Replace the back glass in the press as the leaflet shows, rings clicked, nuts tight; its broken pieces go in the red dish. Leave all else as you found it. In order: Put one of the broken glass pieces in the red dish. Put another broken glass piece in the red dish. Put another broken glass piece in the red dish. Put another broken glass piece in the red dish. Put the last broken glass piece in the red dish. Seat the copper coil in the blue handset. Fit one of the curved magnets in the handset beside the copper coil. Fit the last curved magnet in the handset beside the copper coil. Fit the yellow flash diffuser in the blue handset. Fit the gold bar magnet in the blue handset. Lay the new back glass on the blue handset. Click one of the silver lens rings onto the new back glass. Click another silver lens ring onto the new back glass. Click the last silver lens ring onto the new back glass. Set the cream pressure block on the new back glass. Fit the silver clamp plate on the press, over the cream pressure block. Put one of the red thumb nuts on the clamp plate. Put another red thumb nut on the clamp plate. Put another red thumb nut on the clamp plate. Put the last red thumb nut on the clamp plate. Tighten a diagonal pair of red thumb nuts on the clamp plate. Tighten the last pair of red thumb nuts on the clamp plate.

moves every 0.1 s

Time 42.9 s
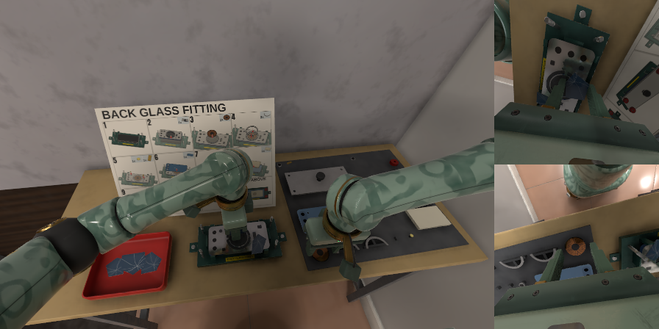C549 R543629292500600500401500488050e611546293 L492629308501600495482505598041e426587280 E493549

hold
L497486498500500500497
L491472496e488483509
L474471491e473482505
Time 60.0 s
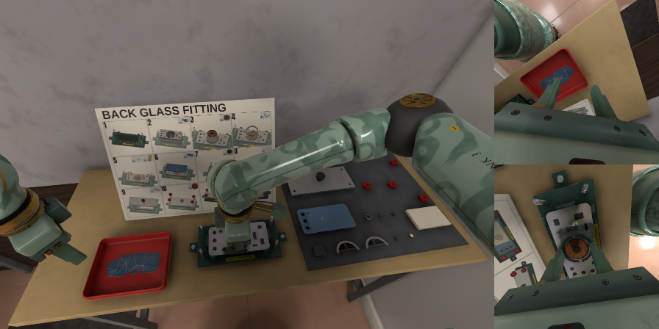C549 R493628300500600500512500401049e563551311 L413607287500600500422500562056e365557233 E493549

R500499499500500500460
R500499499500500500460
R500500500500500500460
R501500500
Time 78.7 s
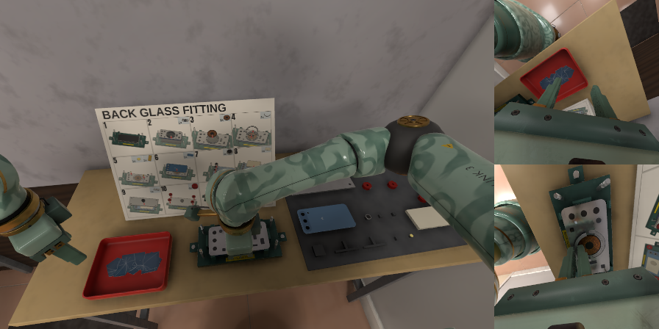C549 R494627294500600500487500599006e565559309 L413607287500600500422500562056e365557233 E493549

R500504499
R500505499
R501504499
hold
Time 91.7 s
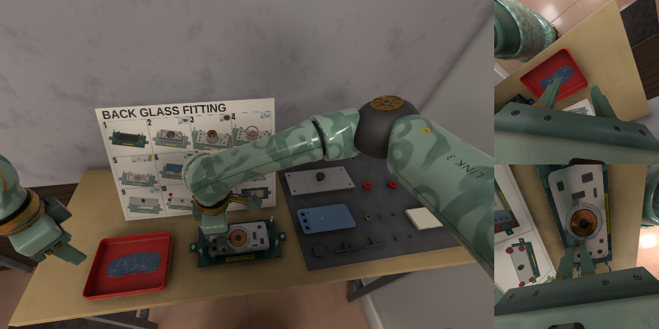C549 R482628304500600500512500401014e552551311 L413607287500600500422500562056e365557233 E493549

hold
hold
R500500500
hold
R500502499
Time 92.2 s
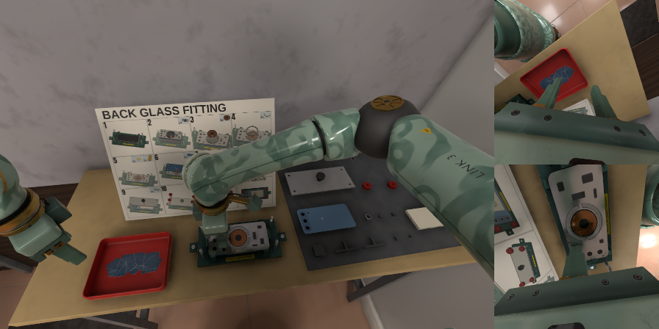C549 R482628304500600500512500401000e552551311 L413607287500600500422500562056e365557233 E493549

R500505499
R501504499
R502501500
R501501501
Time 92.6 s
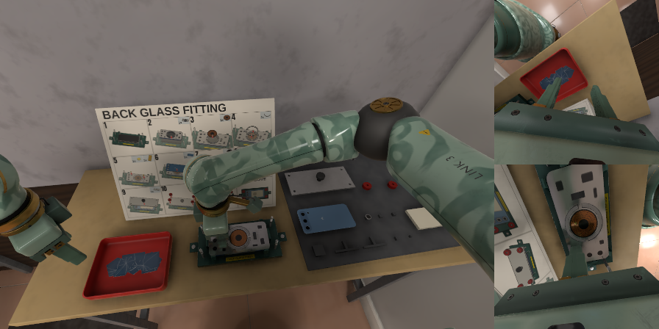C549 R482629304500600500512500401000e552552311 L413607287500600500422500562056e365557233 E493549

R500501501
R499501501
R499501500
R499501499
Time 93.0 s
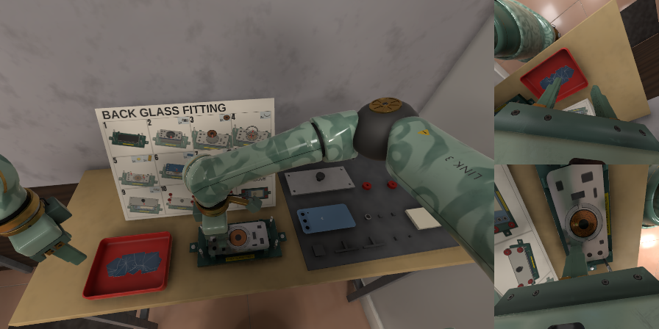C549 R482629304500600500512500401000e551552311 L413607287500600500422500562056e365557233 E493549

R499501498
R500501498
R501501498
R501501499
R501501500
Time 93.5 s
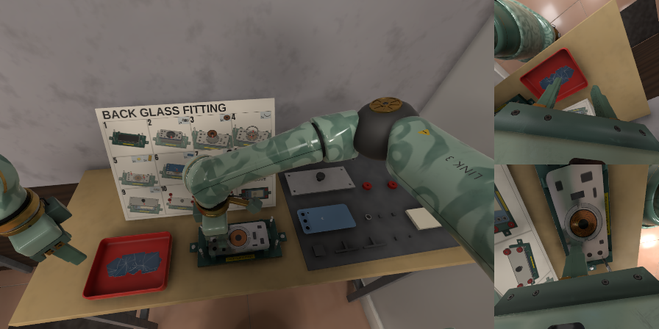C549 R482629304500600500512500401000e552552311 L413607287500600500422500562056e365557233 E493549

hold
hold
R505485501500503500500
R513471502500506500510
R531472506500510501508
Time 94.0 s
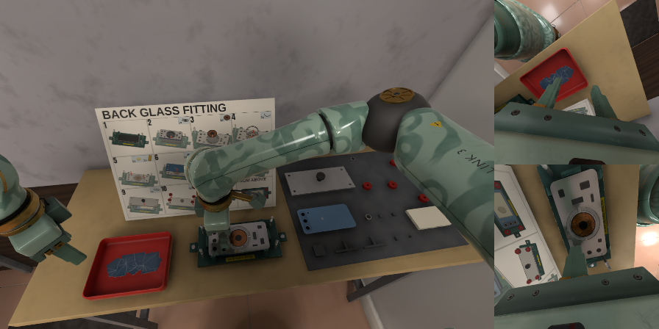C549 R485623304500600500508500400005e555547312 L413607287500600500422500562056e365557233 E493549

R549480511500514501507
R560489514499518501500
R564496514499520500507
R564499513500522500500
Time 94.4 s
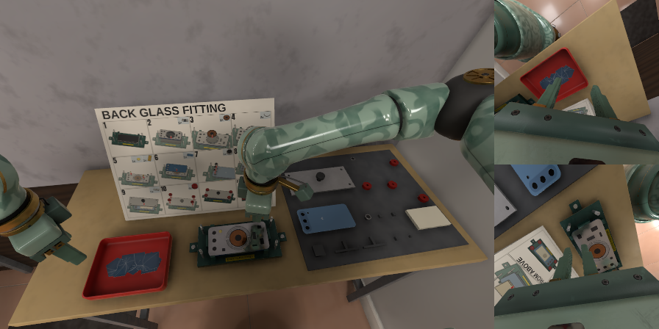C549 R509618310498600500483500402019e580541310 L413607287500600500422500562056e365557233 E493549

R563500514500523501505
R562500518500524501500
R558500525500524500500
R543500539500524500500
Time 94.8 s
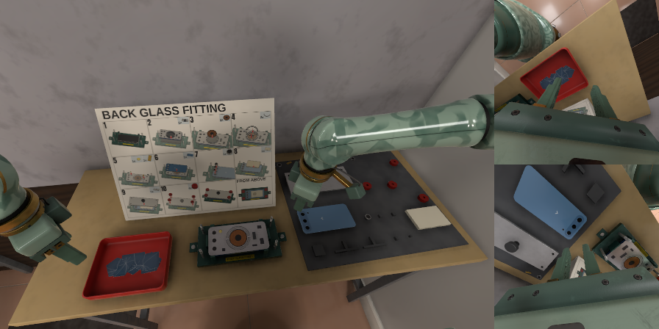C549 R532618317497600501453500412024e604540299 L413607287500600500422500562056e364557233 E493549

R526500553500524500500
R507499561501523500500
R493499563502522501500
R487501563502521501500
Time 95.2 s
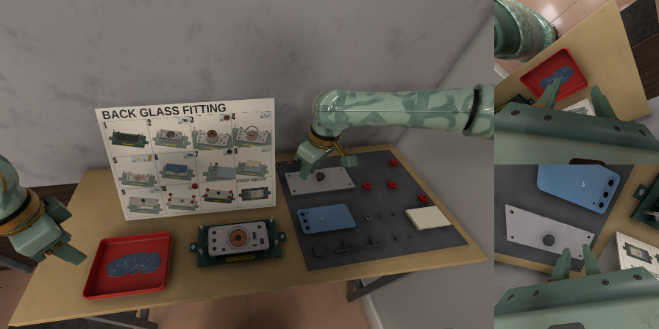C549 R541618345497600503422499437024e599541302 L413607287500600500422500562056e365557233 E493549

R487505560501519500500
R489515548501515500500
R491523535502512500500
R495526521503508500500
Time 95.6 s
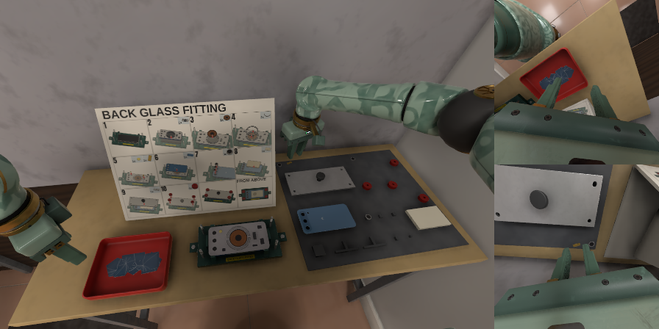C549 R536625366498600503409499458024e581547309 L413607287500600500422500562056e365557233 E493549

R498523509502505500500
R499513503
R499504500
hold
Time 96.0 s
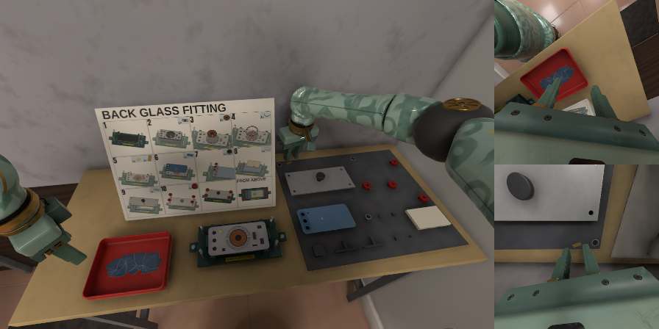C549 R535631368498600505408500462024e577551309 L413607287500600500422500562056e365557233 E493549

hold
hold
hold
hold
R500507499501495500500
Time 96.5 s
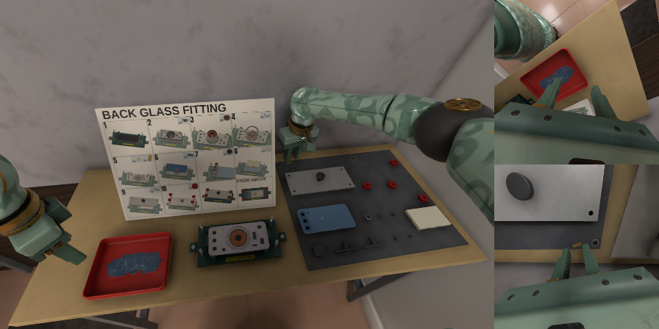C549 R535631368498600505408500461024e577551309 L413607287500600500422500562056e365557233 E493549

R500514498501491500500
R499512498500493500500
R500507500
R500503500
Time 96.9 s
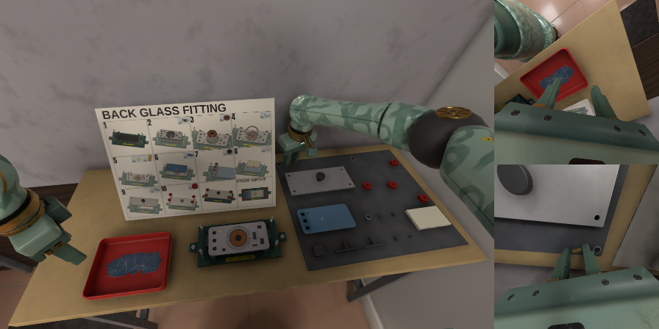C549 R535636368497600505411500453024e576555309 L413607287500600500422500562056e365557233 E493549

hold
R500500499
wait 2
R500501500
hold
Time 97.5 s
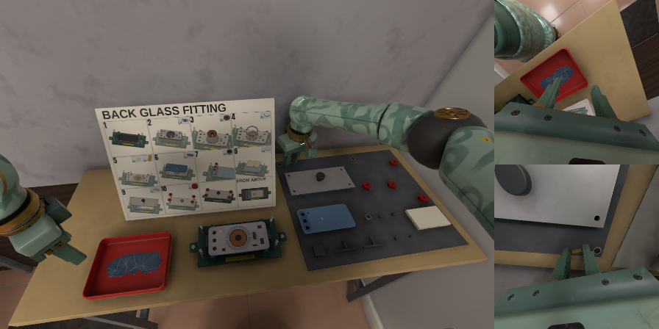C549 R535636368497600505411500454024e576555309 L413607287500600500422500562056e365557233 E493549

R500501500
hold
hold
R500501500500500500495
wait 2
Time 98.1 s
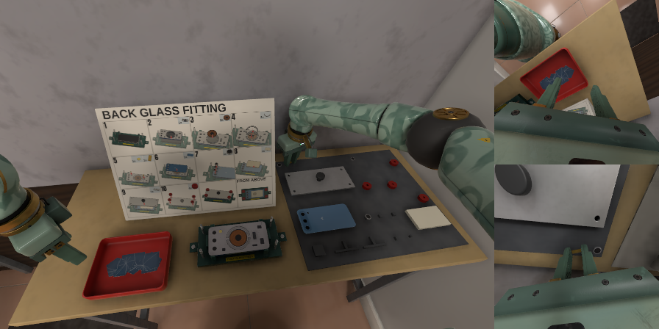C549 R535636368497600505411500454019e576555309 L413607287500600500422500562056e365557233 E493549

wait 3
R500501500500500501497
hold
hold
R500501499
hold
hold
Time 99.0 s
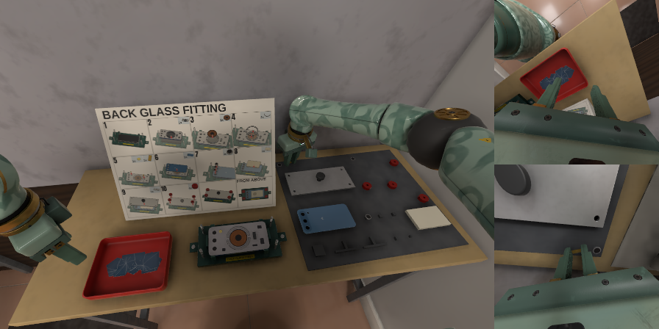C549 R535636368497600505411500454018e576555309 L413607287500600500422500562056e365557233 E493549

R501485498500498500500
R501469493500494500500e516478500
R504460480500489500497e529470496
R508460465500484500500
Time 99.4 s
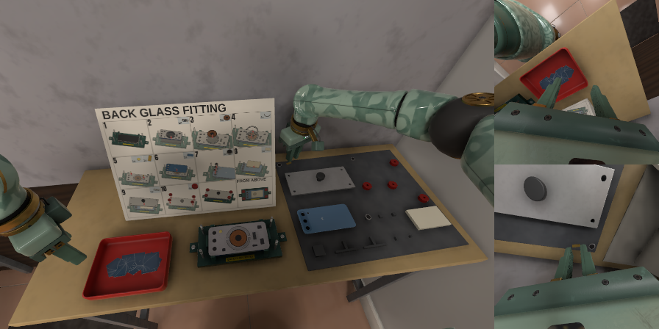C549 R536626364496600505416500446015e583547308 L413607287500600499422500562056e365557233 E493549

R511472450499480500500
R512488446499480500497
R507497467499488500500
R502499490499496500497
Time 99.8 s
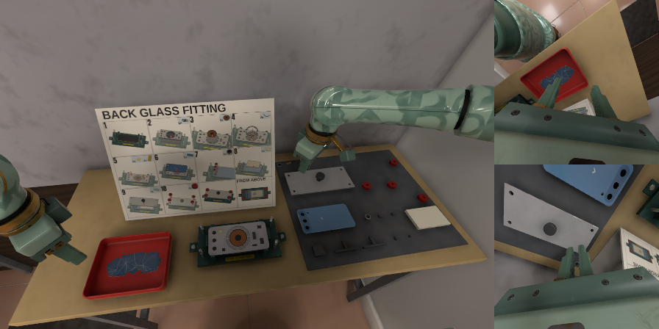C549 R540618346495600505432500427009e599542302 L413607287500600500422500562056e365557233 E493549

hold
R500499500499500500497
R500499499
R500500501500500500508
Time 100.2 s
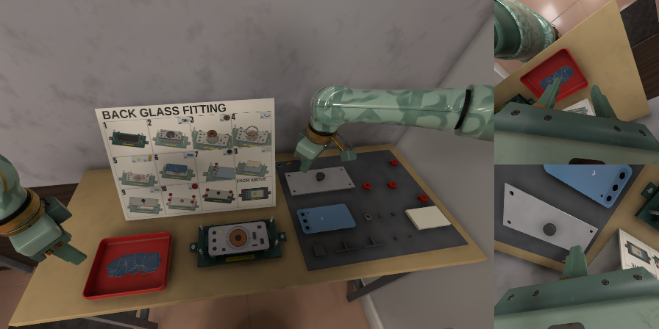C549 R540618345495600504433500426000e599542302 L413607287500600500422500562056e365557233 E493549

R498500512500502500500
R495500525500505499518
R492502536499511499500
R491506541498517498500
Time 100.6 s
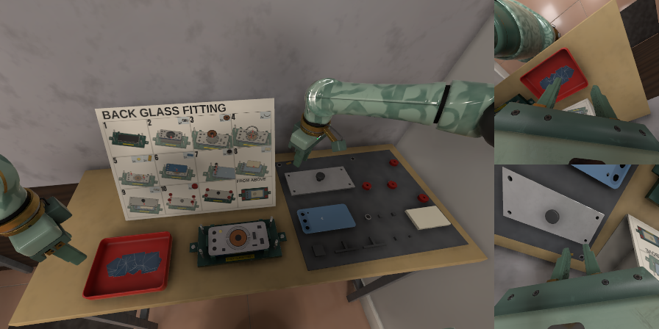C549 R538618353496600504429500430024e591543306 L413607287500600500422500562056e365557233 E493549

R493516534498517498500
R496525523498515498500
R499527512499511499500
R500522504500507499500
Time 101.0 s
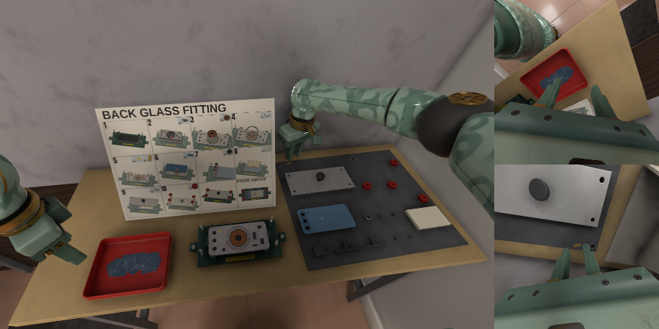C549 R536627366499600499414499449024e576550310 L413607287500600500422500562056e365557233 E493549

R500513501
R500504500501501500500
hold
hold
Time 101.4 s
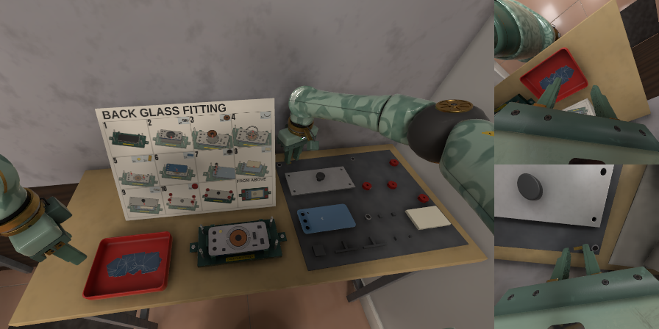C549 R536632367500600500412500453024e575552310 L413607287500600500422500562056e365557233 E493549

hold
hold
hold
R499508500500505500497
R498515500500508500497
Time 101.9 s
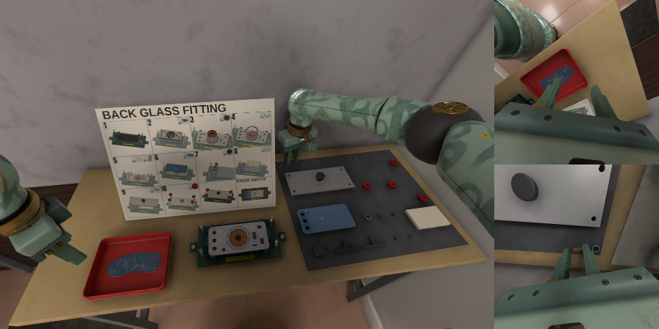C549 R535634367500600500410500457021e574553310 L413607287500600500422500562056e365557233 E493549

R498513500500506500500
R499507500
R500503499
hold
hold
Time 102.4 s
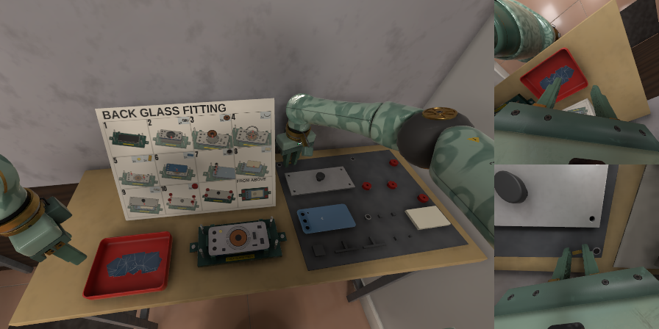C549 R535637367500600500408500461022e572555310 L413607287500600500422500562056e365557233 E493549

R501502499500500500497
hold
hold
hold
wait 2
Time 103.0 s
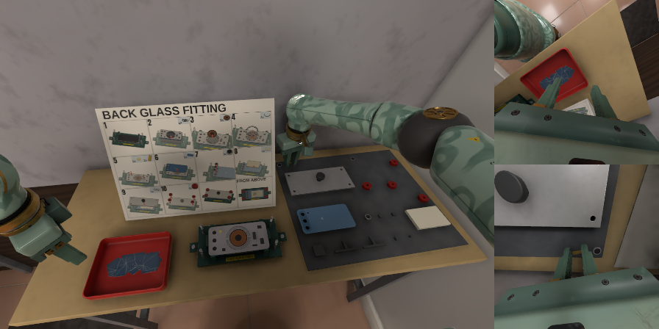C549 R535637367500600500408500461019e572555310 L413607287500600500422500562056e365557233 E493549

R500502499500500501497
R500502499500500501496
hold
hold
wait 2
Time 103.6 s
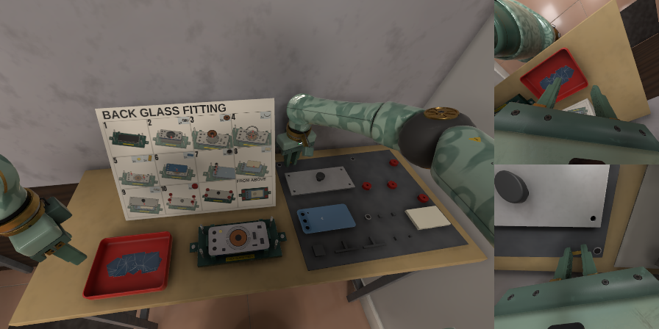C549 R535637367500600501408500461018e573555310 L413607287500600500422500562056e365557233 E493549

R499486497499497500500
R500469493499493500500e515478501
R504459481500488500500e531469497
R508459465500483500500
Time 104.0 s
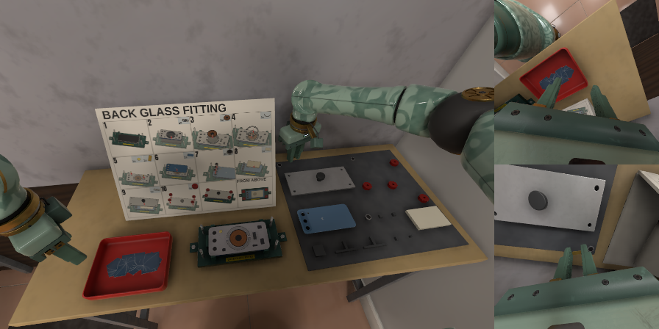C549 R536623361500600501414501448018e580547309 L413607287500600499422500562056e365557233 E493549

R512471451499479500500
R514487442499477500500
R514496437499474500500
R510500436499473500500
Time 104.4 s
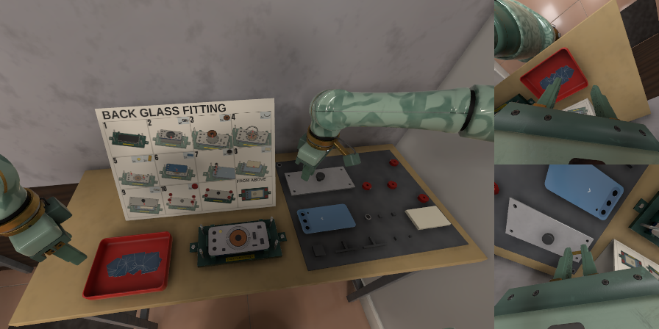C549 R542618336500600501438501421018e600541301 L413607287500600499422500562056e365557233 E493549

R497501437499472499500
R482500442498472499500
R465500452498473499500e482499512
R452500463499474500500e463500522
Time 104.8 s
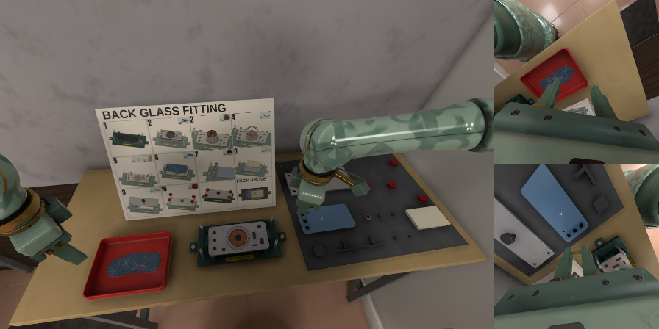C549 R531618314500600501475501403018e602541300 L413607287500600500422500562056e365557233 E493549

R446501471499476500500
R446502475499478500500
R453507479500482500500
R463513483500487500500
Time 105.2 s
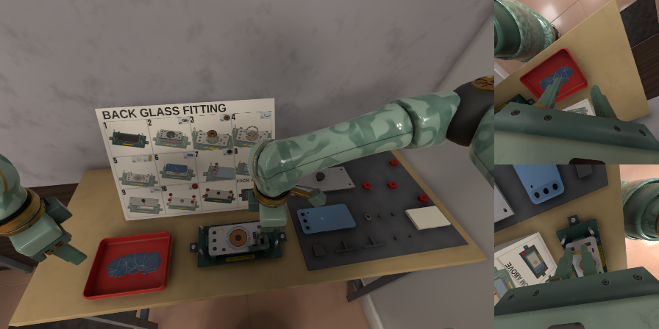C549 R509620303501600500506500400018e581543309 L413607287500600499422500562056e365557233 E493549

R478518490500491501500
R491520496500495501500
R498513498
R500503499500499500500
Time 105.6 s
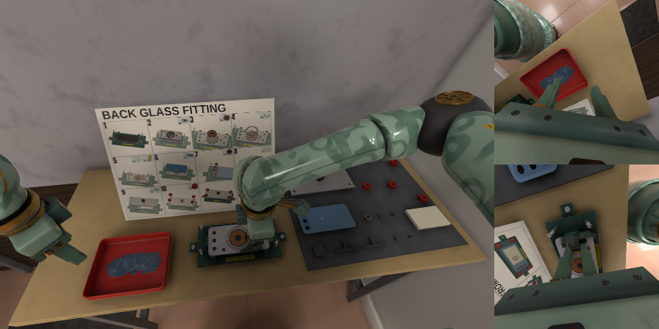C549 R504627301500600500512500401018e574549310 L413607287500600500422500562056e365557233 E493549

hold
hold
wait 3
R500503500500500500492
R500505501
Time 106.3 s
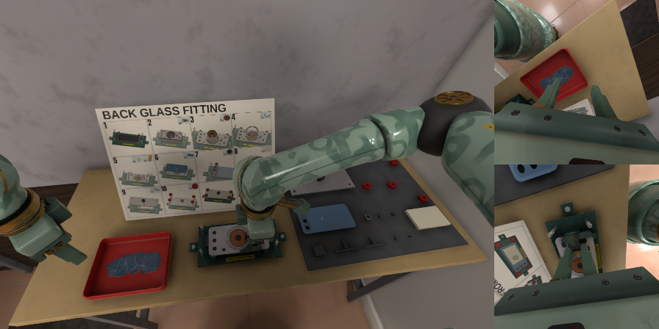C549 R505627301500600500513500401017e574550310 L413607287500600500422500562056e365557233 E493549

R500505501
R500504500
hold
R500500500500500501510
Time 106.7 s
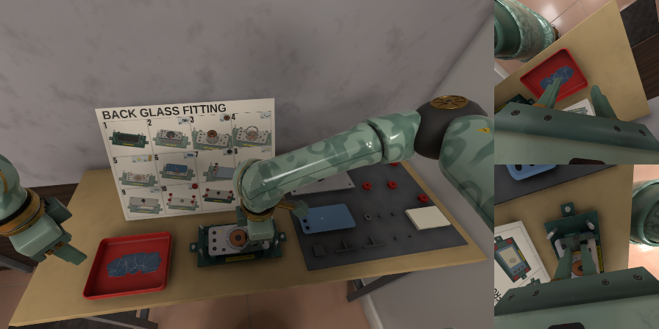C549 R505629302500600500513500401017e573551310 L413607287500600500422500562056e365557233 E493549

R500500500500500500507
R500500499500500500500
hold
hold
hold
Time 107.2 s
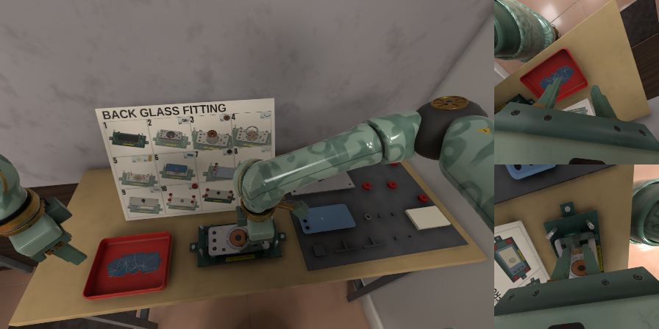C549 R504629301500600500513500401024e574551310 L413607287500600500422500562056e365557233 E493549

R501498500
R501496500
R500497500
hold
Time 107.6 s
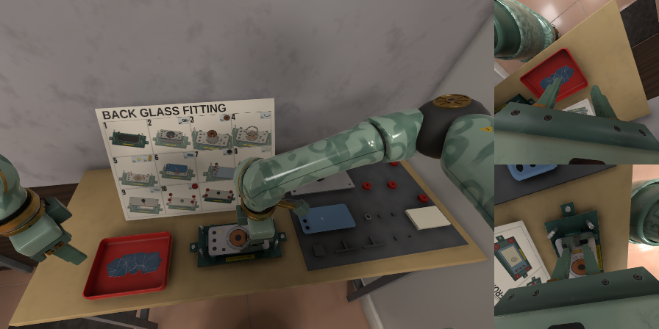C549 R505628302500600500513500401024e574550310 L413607287500600500422500562056e365557233 E493549

R500499500500500500476
hold
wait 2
R500500499
R499501499
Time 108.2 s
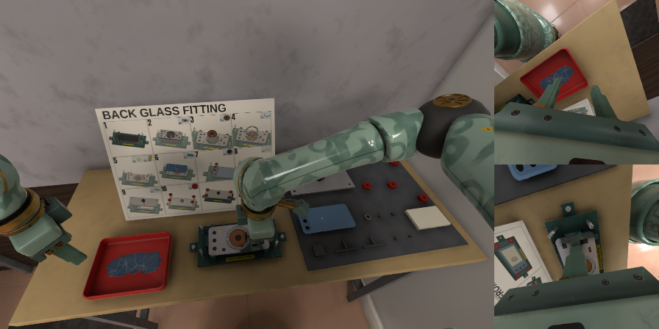C549 R504628302500600500513500401000e574550310 L413607287500600500422500562056e365557233 E493549

R498503499
R497503499
R497503498
R498501498
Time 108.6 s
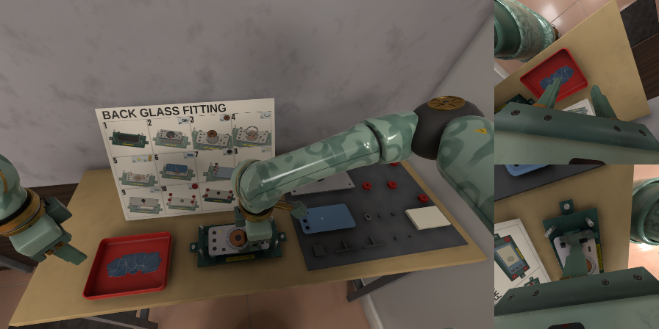C549 R503629301500600500513500401000e573551310 L413607287500600500422500562056e365557233 E493549

hold
R500500499
R501500499
R501500500
R501500501
R500500502
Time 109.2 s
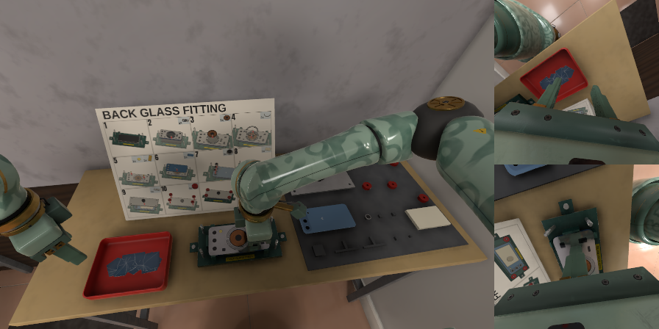C549 R503629301500600500513500401000e573551310 L413607287500600500422500562056e365557233 E493549

R499500501
R498500499
hold
hold
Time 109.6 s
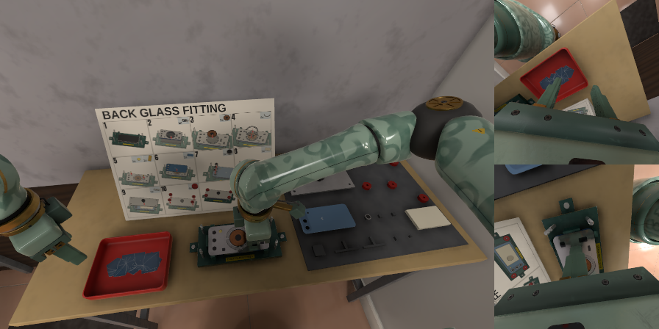C549 R503629301500600500513500401000e572551310 L413607287500600500422500562056e365557233 E493549

R501500499
hold
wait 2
R505485501500500500510
R512471503500500500540
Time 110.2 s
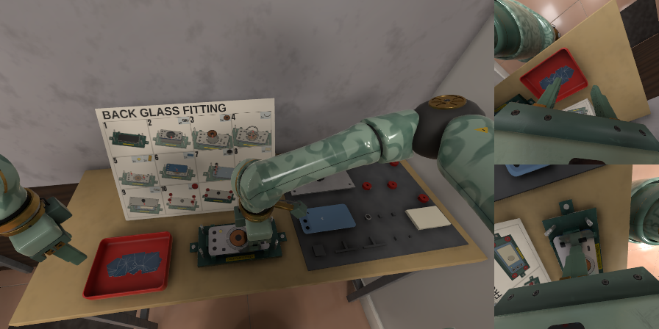C549 R504627301500600500513500401002e574549310 L413607287500600499422500562056e365557233 E493549

R530472508500500500540
R548480513500500500540
R559489517500499500535
R562497518
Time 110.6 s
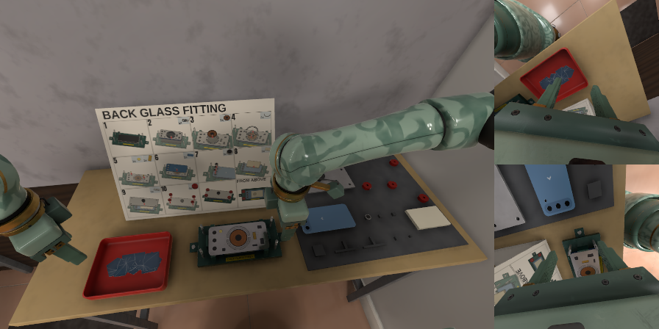C549 R523618307499600500514500401077e593542305 L413607287500600500422500562056e365557233 E493549

R561502517
R558505516500500500500
R549513514
R536522511
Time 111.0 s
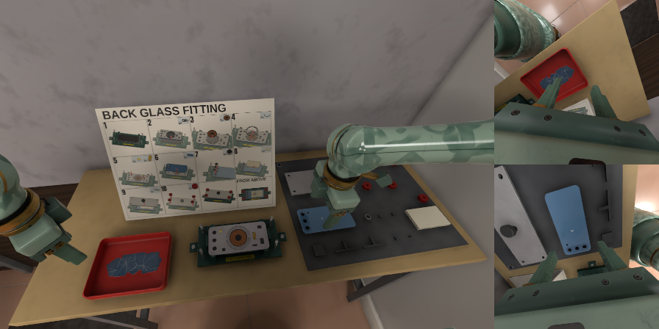C549 R547621314499600500514500401077e613544291 L413607287500600500422500562056e364557233 E493549

R521525507500499499500
R509522502
R503513500
hold
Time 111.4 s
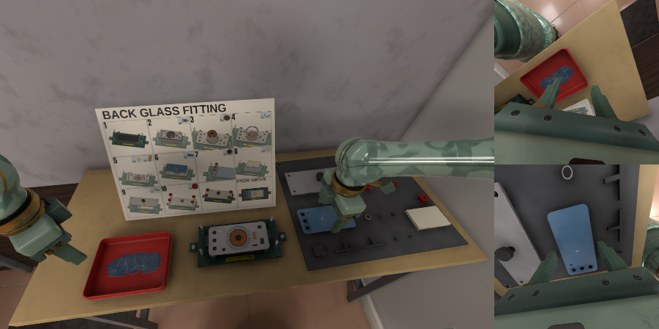C549 R553630316500600500515500401077e616548288 L413607287500600500422500562056e365557233 E493549

hold
hold
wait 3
R500506500
R499512500
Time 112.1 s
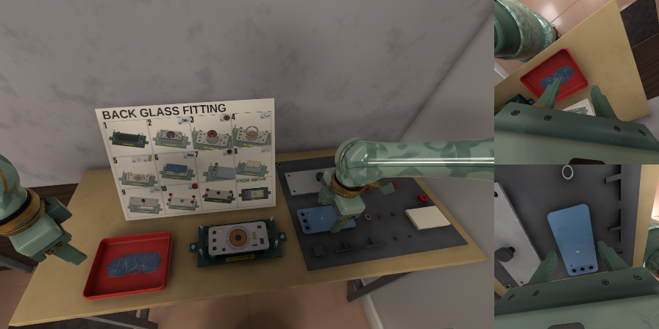C549 R553631316500600500515500401077e615549288 L413607287500600500422500562056e365557233 E493549

R499511500
R500506500
hold
hold
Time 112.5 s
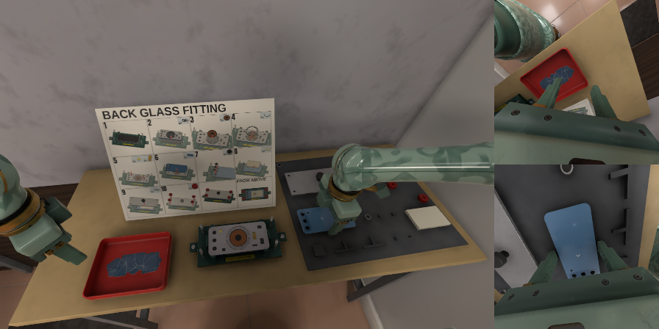C549 R553635316500600500515500401077e615550289 L413607287500600500422500562056e365557233 E493549

R500500500500500500495
hold
hold
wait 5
R500500499500500500497
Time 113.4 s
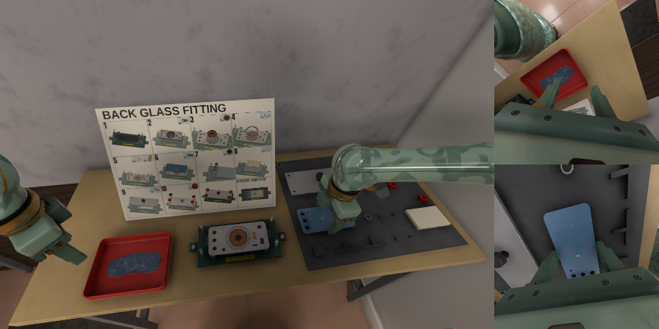C549 R553635316500600500515500401072e614550289 L413607287500600500422500562056e365557233 E493549

hold
hold
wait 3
R498483499
R493467498
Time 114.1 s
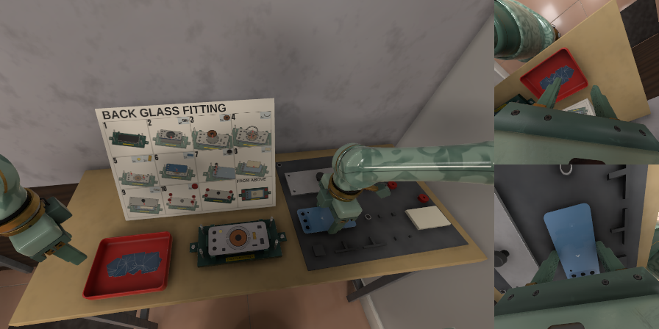C549 R553632316500600500515500401071e615549289 L413607287500600499422500562056e365557233 E493549

R477462494
R460466489
R448479486
R441492484500501500500
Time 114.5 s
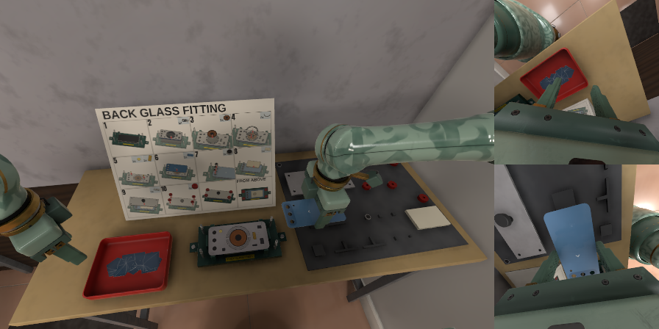C549 R540619313500600500515500401071e606543297 L413607287500600500422500562056e365557233 E493549

R439497483
R439499483499501500500
R439499484
R442500485500501500500
